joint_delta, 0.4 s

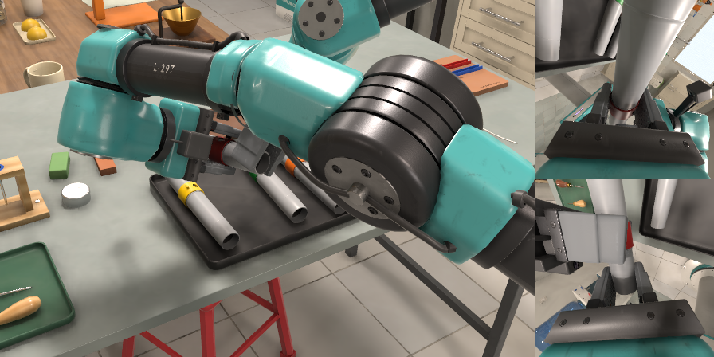R joints -30 49 78 14 37 28, 683 143 175, 17 58 -80, -11 -80 -60, 31. L joints -1 58 45 38 98 -2, 737 139 167, -33 -82 -47, 10 -53 84, 40. Camera 275 678 616, 48 -66 -57, -80 -60 2

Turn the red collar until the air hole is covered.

R500499501501498497470 L537516510649524442490
